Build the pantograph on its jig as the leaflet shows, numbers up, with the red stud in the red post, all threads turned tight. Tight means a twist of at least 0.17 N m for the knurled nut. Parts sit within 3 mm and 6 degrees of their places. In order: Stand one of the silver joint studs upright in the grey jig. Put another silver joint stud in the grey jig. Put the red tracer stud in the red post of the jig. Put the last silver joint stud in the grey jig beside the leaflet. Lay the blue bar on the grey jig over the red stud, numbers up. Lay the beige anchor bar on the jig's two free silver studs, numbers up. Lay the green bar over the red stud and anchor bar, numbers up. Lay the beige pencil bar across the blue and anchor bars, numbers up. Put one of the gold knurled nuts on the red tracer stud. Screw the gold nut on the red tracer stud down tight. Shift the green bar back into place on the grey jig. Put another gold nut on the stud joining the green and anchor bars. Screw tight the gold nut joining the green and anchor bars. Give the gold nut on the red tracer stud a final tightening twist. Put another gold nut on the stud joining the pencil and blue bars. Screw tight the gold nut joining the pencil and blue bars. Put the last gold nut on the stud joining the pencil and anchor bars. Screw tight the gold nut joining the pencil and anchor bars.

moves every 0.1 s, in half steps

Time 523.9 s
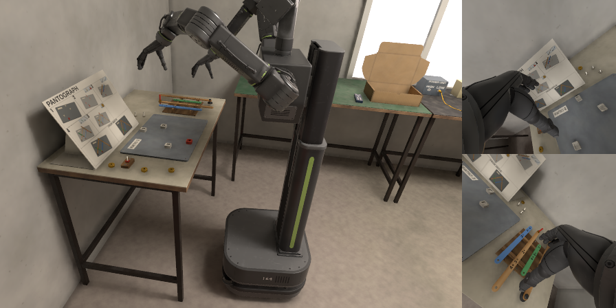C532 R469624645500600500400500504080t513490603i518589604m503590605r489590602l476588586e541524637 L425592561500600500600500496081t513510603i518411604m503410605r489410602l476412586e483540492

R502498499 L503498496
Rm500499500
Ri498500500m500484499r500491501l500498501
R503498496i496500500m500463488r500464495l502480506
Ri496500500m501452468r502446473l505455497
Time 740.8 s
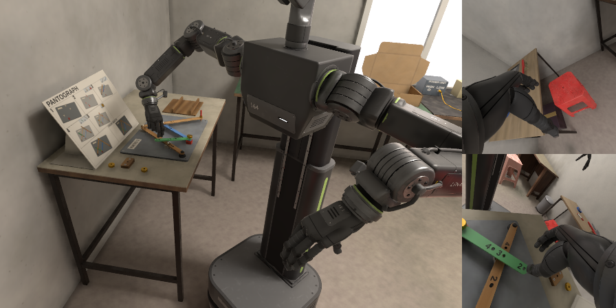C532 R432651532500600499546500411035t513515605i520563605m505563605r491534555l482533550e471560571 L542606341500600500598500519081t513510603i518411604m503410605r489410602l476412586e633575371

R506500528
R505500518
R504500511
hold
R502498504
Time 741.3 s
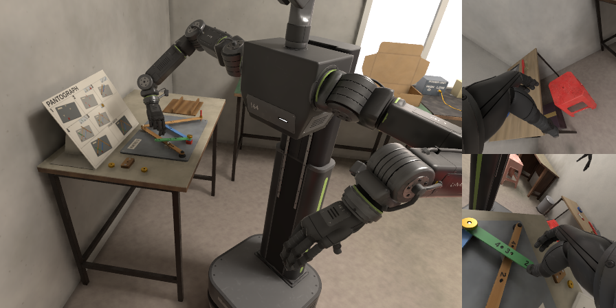C532 R433652536500600500546500411035t513515605i520563605m505563605r491534555l482533550e472560571 L542606341500600500598500519081t513510603i518411604m503410605r489410602l476412586e633575371

R502498504
hold
hold
hold
R505514504496500509500
R508526507494502519500
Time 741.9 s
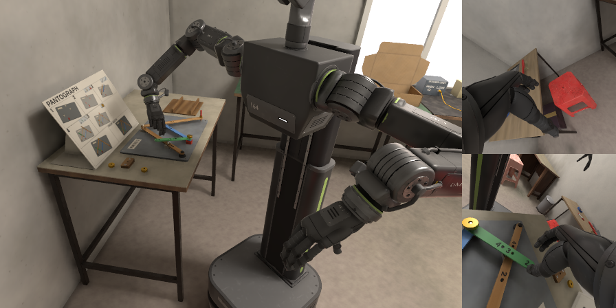C532 R433652536499600499546500411035t513515605i520563605m505563605r491534555l482533550e473560572 L542606341500600500598500519081t513510603i518411604m503410605r489410602l476412586e633575371

R511536508492502523500
R510538506492502523500
R506536503
R501530502496502509500
R498524501
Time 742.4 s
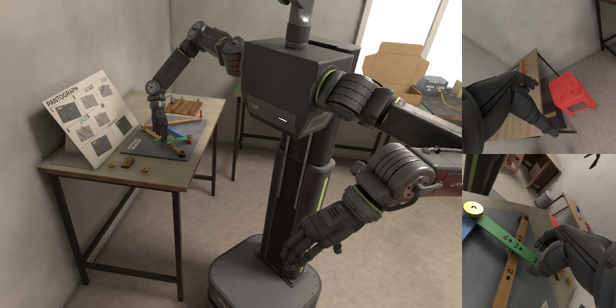C532 R434659537486599495545501411035t513515605i520563605m505563605r491534555l482533550e474561573 L542606341500600500598500519081t513510603i518411604m503410605r489410602l476412586e633575371

R499516498
R500510500
hold
hold
hold
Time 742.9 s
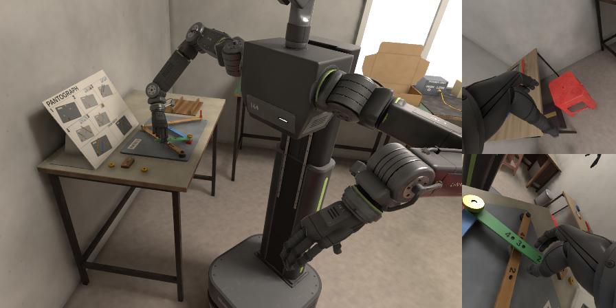C532 R434662537486599494545501411035t513515605i520563605m505563605r491534555l482533550e473562572 L542606341500600500598500519081t513510603i518411604m503410605r489410602l476412586e633575371

R499504498504498500500
R498508496508498498500
hold
hold
hold
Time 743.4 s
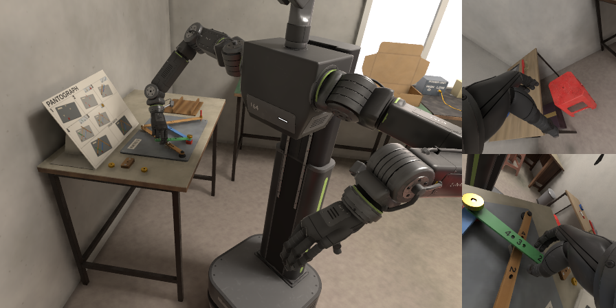C532 R433663536487599497545504411035t513515605i520563605m505563605r491534555l482533550e471563571 L542606341500600500598500519081t513510603i518411604m503410605r489410602l476412586e633575371

hold
Rt500504499i500498500m500498500
Rt500506499i500492500m500492500
Ri500489500m500489500
Rt500504500i500496500m500496500
Rt500503500i500496500m500495500
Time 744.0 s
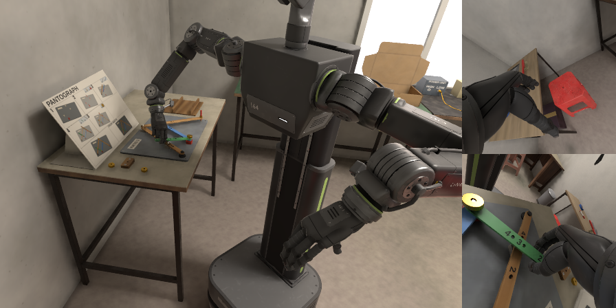C532 R433663536487599497545504411021t513521604i520554605m505555605r491534555l482533550e471563571 L542606341500600500598500519081t513510603i518411604m503410605r489410602l476412586e633575371

Rt500503500i500498500
Rt500503500
Rt500504500
Rt500501500
Rt500505499i500497499m500497499r500500499l501500499
Rt500507498i500496499m500496498r500500497l501500498
Rt501508498i499495499m500495498
Rl501500498
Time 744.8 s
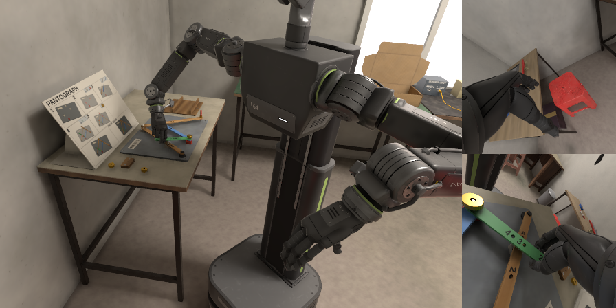C532 R433663536487599498545504411013t513526604i520552605m505551604r492534553l482533548e471563571 L542606341500600500598500519081t513510603i518411604m503410605r489410602l476412586e633575371

Rr500500498l500500498
Ri500496499r500500498
Rt500505499m500499500r500500498l500500498
Rr500500498
Rt500506499r500500498l501501498
R503498501t500505499r500501498
R503500501t500504499l500501499
R502504499501500497500t500502500i500498500m500500501
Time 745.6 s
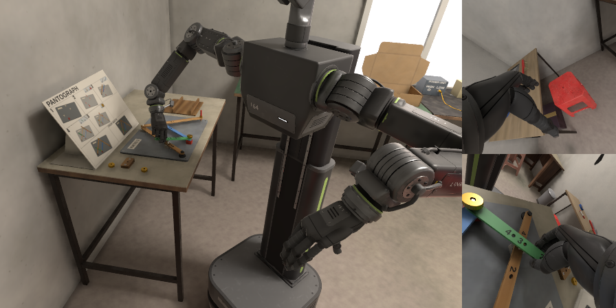C532 R433663536487599497545504411010t513527604i520550605m505549604r492534549l482534544e471563571 L542606341500600500598500519081t513510603i518411604m503410605r489410602l476412586e633575371

R501508497502500495500t500501500m500501501r500501501l500500501
R501510497502498492500i500499500m500500501r500500502l500500502
R501510497502498492500t500501500r500500503l500499502
R499510498t501500500l500499502
R499508498502500495500m500501500r500500502l500499502
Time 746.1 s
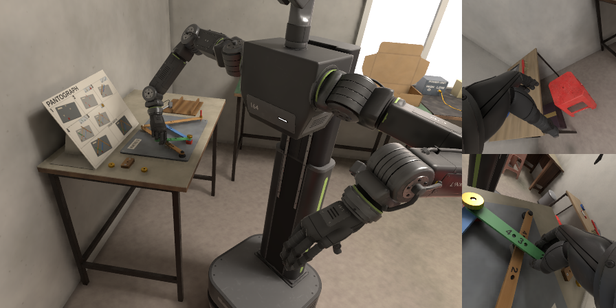C532 R433665536491600499546503411010t513526604i520550605m505549605r492535551l482533546e468564569 L542606341500600500598500519081t513510603i518411604m503410605r489410602l476412586e633575371

R499506498500500496500t500501500i500503500m500503500
R500506500500500496500r500500502
R500506500500500496500t499500500l500500501
R502506499m500501500r500500502l500500501
Rl501500501
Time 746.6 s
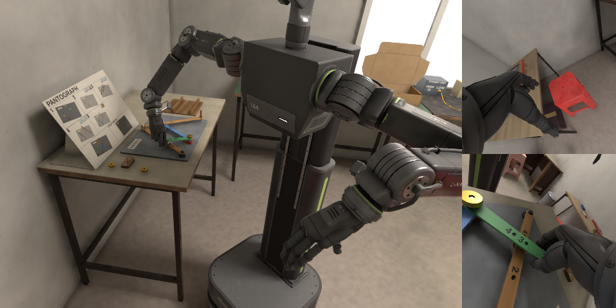C532 R433667536494600499546501411013t513527604i520552605m505552605r492534554l482533548e466565568 L542606341500600500598500519081t513510603i518411604m503410605r489410602l476412586e633575371

Rl501500501
Rr500499501l500500501
Rl500500501
hold
Rt500497500i500503500m500503500
R501498502t500491500i500508500m500509500
Rt500490500i500510500m500510500
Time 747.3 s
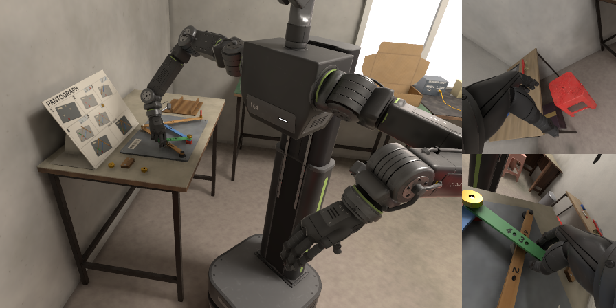C532 R433667536495600499546501411023t512522604i520557605m505557605r492534555l482533550e466565568 L542606341500600500598500519081t513510603i518411604m503410605r489410602l476412586e633575371

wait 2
Ri500501500
hold
R501500502
R500500504
hold
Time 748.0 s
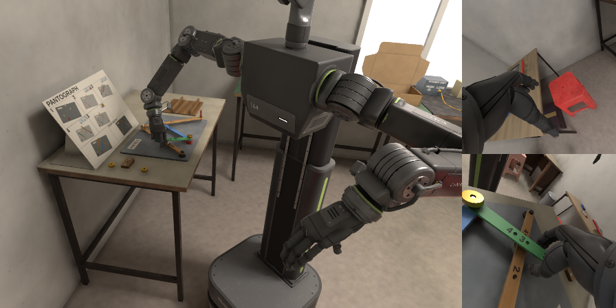C532 R433667536495600499546501411034t512516604i520563605m505562605r492534555l482533550e466565568 L542606341500600500598500519081t513510603i518411604m503410605r489410602l476412586e633575371

hold
R503502501501500497500
R503504501502500495500
R504506500502500492500
R504506500502500492500
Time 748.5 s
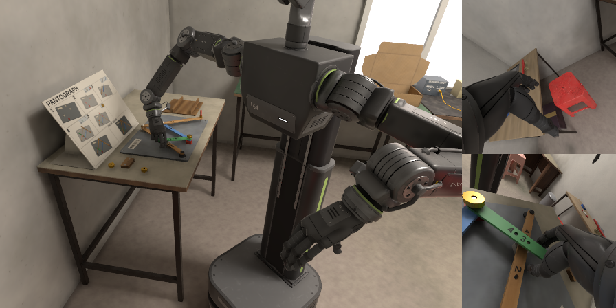C532 R433668536498600500546501411034t512516604i520563605m505562605r492533555l482533550e465566567 L542606341500600500598500519081t513510603i518411604m503410605r489410602l476412586e633575371

R507504501
R508502502
R507502505
R507502505499500498500
hold
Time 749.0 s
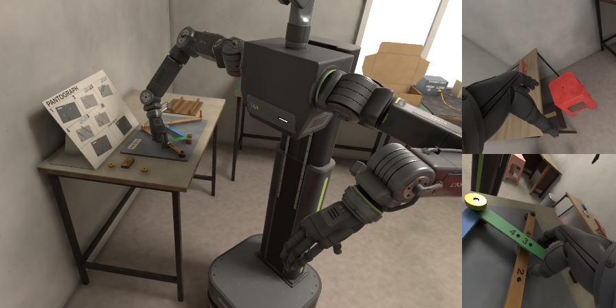C532 R434668537500600500546500411034t512516604i520563605m505562605r492533555l482533550e464566566 L542606341500600500598500519081t513510603i518411604m503410605r489410602l476412586e633575371

Rr499501501
R502500504
R502500504
Rr500500501
R502500504
Rt501500500
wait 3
Rt502499500
hold
Rt502499501r501500500
hold
hold
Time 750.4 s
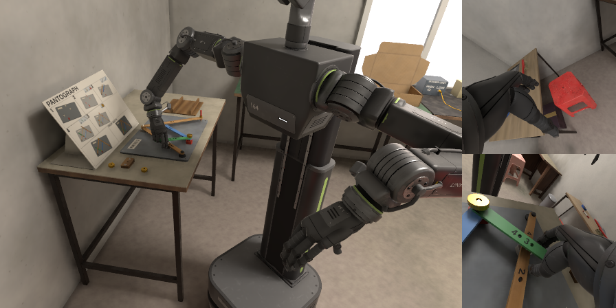C532 R435668537500600500546500411033t512516605i520563605m505562605r492534556l482533550e464566566 L542606341500600500598500519081t513510603i518411604m503410605r489410602l476412586e633575371

R504502503t502499500r500499500
hold
Rt503498500r500499499
R502500504
R502500504
Rr499500500
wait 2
R503498501m500501500r500501500
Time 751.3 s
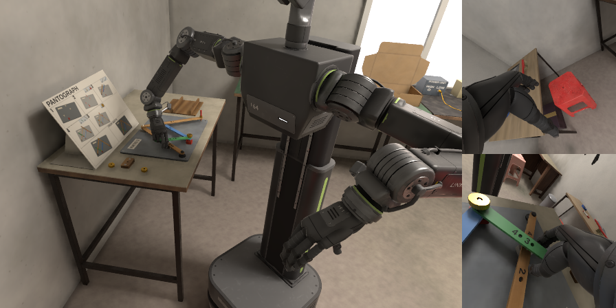C532 R435668537500600500546500411033t512516605i520563605m505562605r491533555l482533550e464566566 L542606341500600500598500519081t513510603i518411604m503410605r489410602l476412586e633575371

R503494501t504497500
R503490501
R501482502
R501470502
R503458501500500500500
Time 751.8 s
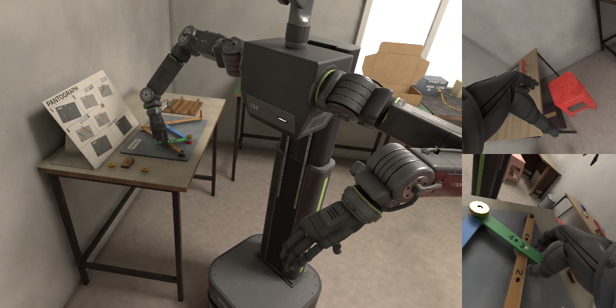C532 R435665537500600500546500411036t514515605i520563605m505563605r492534555l482533550e466565568 L542606341500600500598500519081t513510603i518411604m503410605r489410602l476412586e633575371

R505450502500496500500
R509452504501490502500t499501500
R522464511499466503500t497501500
R534478516497440504500
R544490522498418505500t498501500
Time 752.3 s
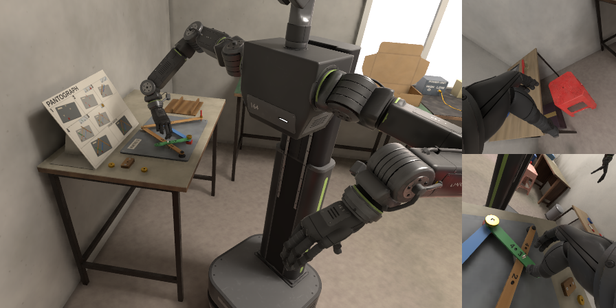C532 R438657539498600499564501423036t513515605i520563605m505563605r492534555l482533550e471561571 L542606341500600500598500519081t513510603i518411604m503410605r489410602l476412586e633575371

R550494525497406506500
R555498529497400506500
R557500530497398506500e510492506
R558504532499398507500e513492507
R558506532500398509500e519488510
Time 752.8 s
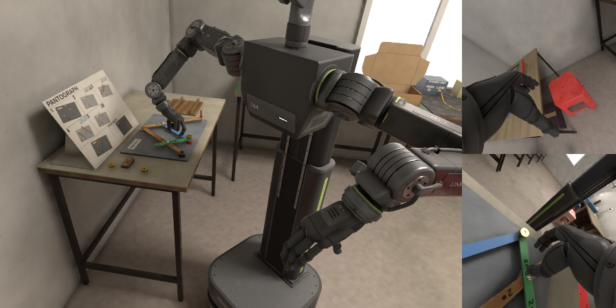C532 R448657544495600495597504476035t512515605i520563605m505563605r492534555l482533550e473560572 L542606341500600500598500519081t513510603i518411604m503410605r489410602l476412586e633574371

R560508531501396511500
R559510529502398512500
R556510527502404512500
R549508523503416510500
R537506518502436508500
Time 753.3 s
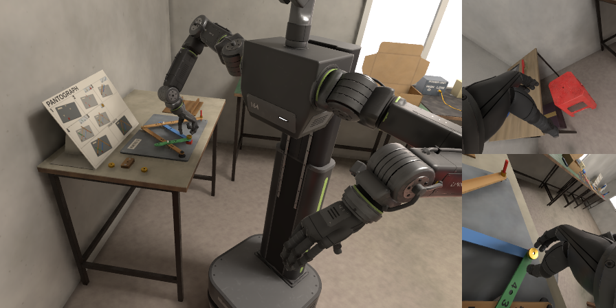C532 R460659551491599491587512548035t512515605i520563605m505563605r492534555l482533550e476556573 L542606341500600500598500519081t513510603i518411604m503410605r489410602l476412586e633574371

R527504512500454504500
R518502508499472503500
R512502505501482502500
hold
R504500503501494502500
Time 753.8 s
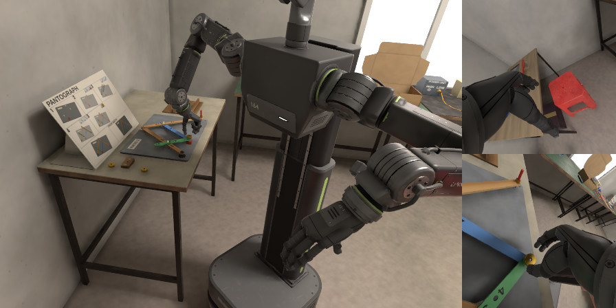C532 R463660552490599490577514563035t512515605i520563605m505563605r492534555l482533550e477554573 L542606341500600500598500519081t513510603i518411604m503410605r489410602l476412586e633574371

R503500501
hold
hold
hold
R500478500
R497458495499504498500e518474504
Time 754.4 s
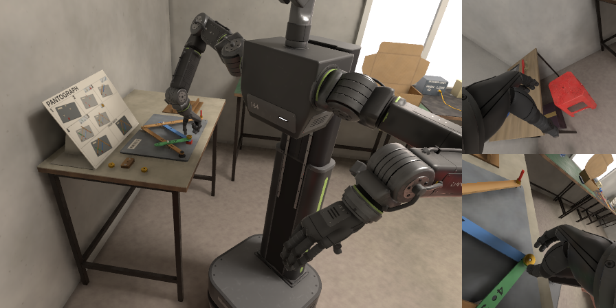C532 R463659552490599490576514563035t512515605i520563605m505563605r492534555l482533550e478553574 L542606341500600500598500519081t513510603i518411604m503410605r489410602l476412586e633574371

R481446474501518497500e500472496
R462448443500538496500e470482482
R439464410501560493500e438508470
R423482385501576490500e420538462
R413496370501584490500
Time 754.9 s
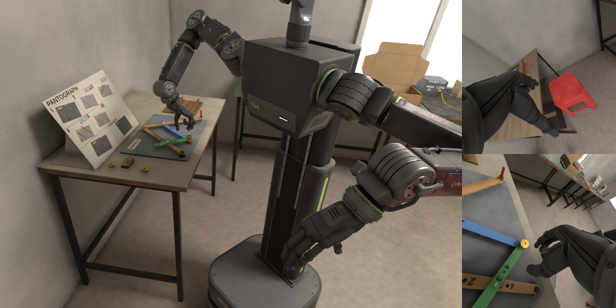C532 R457651543490599493589512545035t512515605i520563605m505563605r492534555l482533550e471552570 L543606341500600500598500519081t513510603i518411604m503410605r489410602l476412586e633574371

R411500362500588491500
R410500360500590491500
R410498360500590491500
R411498362499590489500
R414498367500586491500
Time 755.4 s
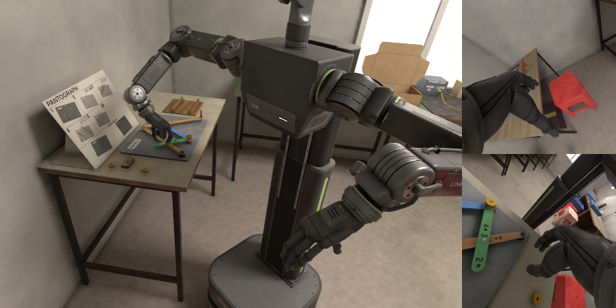C532 R439651515495600499599505485035t512515605i520563605m505563605r492534555l482533550e457566560 L542606341500600500598500519081t513510603i518411604m503410605r489410602l476412586e633574371

R423498385500578491500
R437500405499564494500
R458508436498544496500
R478516464
R491518484
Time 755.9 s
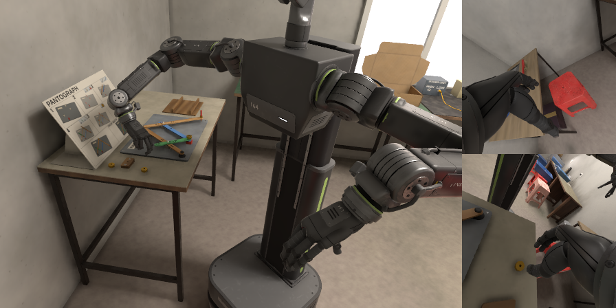C532 R426651495501600500582500443035t512515605i520563605m505563605r492534555l482533550e450573552 L542606341500600500598500519081t513510603i518411604m503410605r489410602l476412586e633575371

R497516495
hold
R500506500
hold
hold
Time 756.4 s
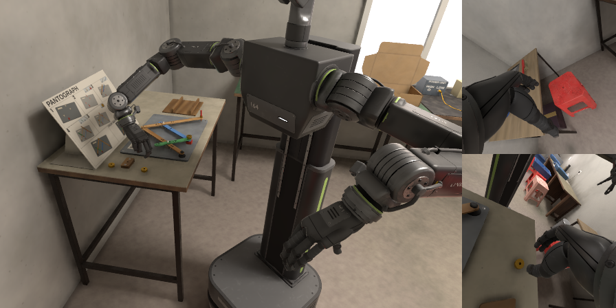C532 R425654494500600500581500441035t512515605i520563605m505563605r492534555l482533550e449575551 L542606341500600500598500519081t513510603i518411604m503410605r489410602l476412586e633575371

hold
R503518501e492500490
R503536501e489508483
R500556500e488520477
R500568500
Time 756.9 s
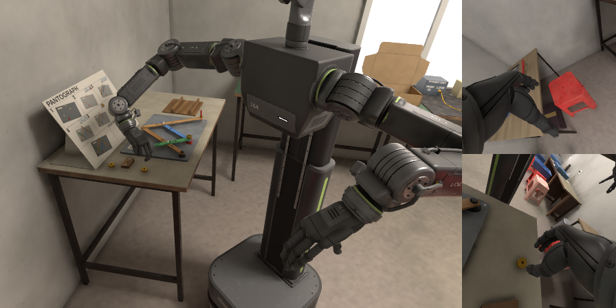C532 R425659494500600500581499441035t512515605i520563605m505563605r492534555l482533550e448576549 L542606341500600500598500519081t513510603i518411604m503410605r489410602l476412586e633574371

R500568500
R501558502
R501544502
R501530502
R503520501
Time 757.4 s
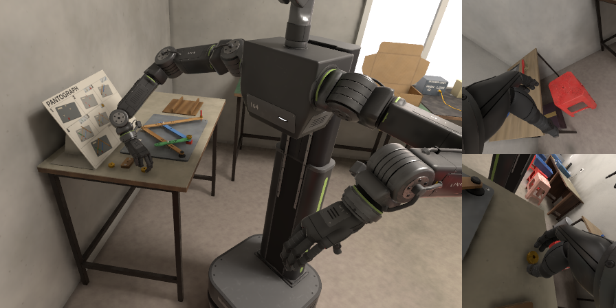C532 R425670494501600500580499441035t512515605i520563605m505563605r492534555l482533550e447582544 L542606341500600500598500519081t513510603i518411604m503410605r489410602l476412586e633575371

R501512502
R500508500
hold
hold
hold
hold
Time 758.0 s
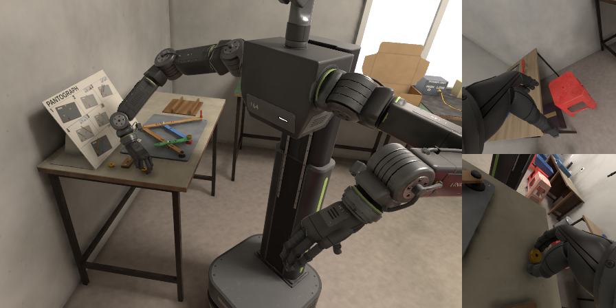C532 R425672494500600500581500441035t512515605i520563605m505563605r492534555l482533550e446583543 L542606341500600500598500519081t513510603i518411604m503410605r489410602l476412586e633575371

Rt500505500i500495500m500495500
R503498501
Rt500505500m500495500
Rt500505500i500495500m500495500
Rt500504500m500495500
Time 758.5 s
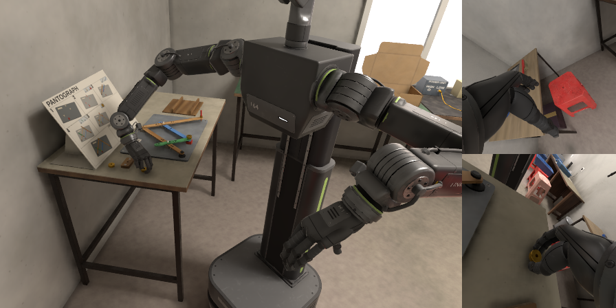C532 R425672493500600500580500441024t513521605i520557605m505558605r492534555l482533550e446583543 L542606341500600500598500519081t513510603i518411604m503410605r489410602l476412586e633575371

Rt500504500i500495500m500495500
R501500502t500499500i500495500m500495500
Rt500501500i500499500m500499500
Rt501507498i499499499m500498498
Rt501511497i499499499m500498498r500500497l500500498
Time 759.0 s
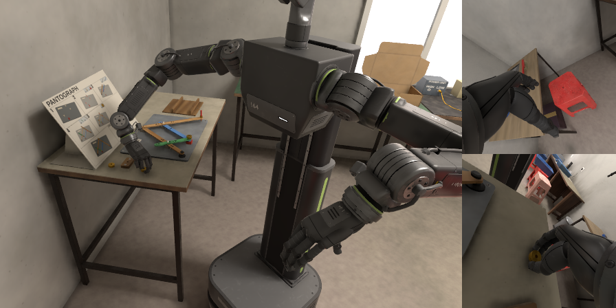C532 R425672494500600500580500441020t513521605i520554605m505554606r492534555l482533550e446583543 L542606341500600500598500519081t513510603i518411604m503410605r489410602l476412586e633574371

Rl501500498
Rt500508498i500496499m500495499
Rr500500498l501500498
Rr500500498
hold
Ri499496499r500500498l500500498
hold
